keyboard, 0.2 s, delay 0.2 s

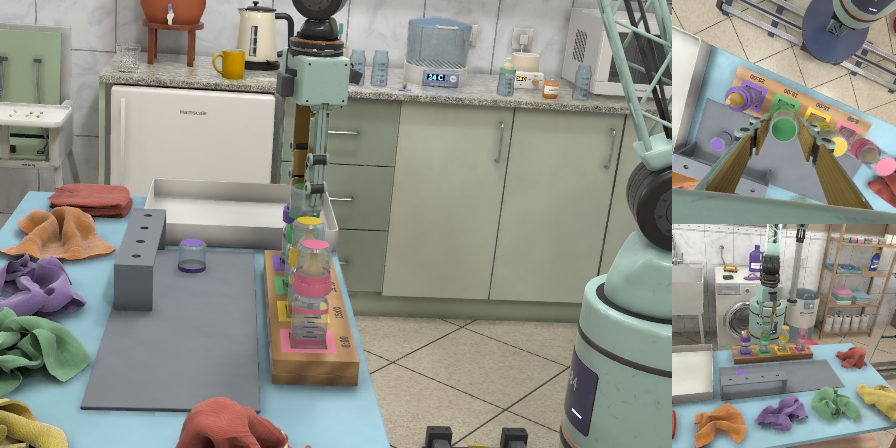R -15 465 1594, 0 100 0, 35 0 -94, 53. Base. Camera 683, 2 31 95, 100 -8 0

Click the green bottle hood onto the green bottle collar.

> f7 x3
